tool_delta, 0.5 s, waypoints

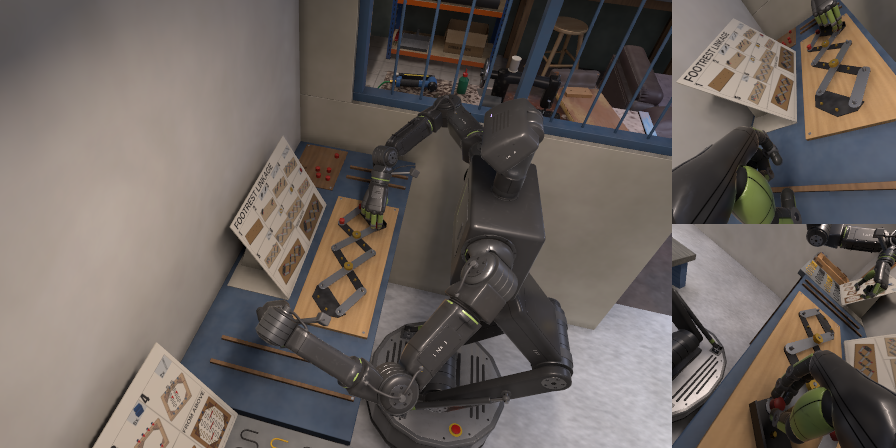R 182 1112 1101, 0 100 0, -25 0 -97, 9, tips 15 33 124, 25 56 125, 7 57 126, -10 43 56, -22 42 51. L -88 1030 630, 0 100 0, 17 0 -99, 18, tips 17 -24 106, 17 -70 108, 6 -43 74, -10 -40 66, -21 -39 60. Base. Camera 1950, 3 71 70, 100 -4 0

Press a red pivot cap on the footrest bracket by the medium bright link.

R500500507500500500491t502523491i497492497m499489494r500500500l500500500 L500500500500500500501t500501500i500499500m500500500r500500500l500500500 B500500500
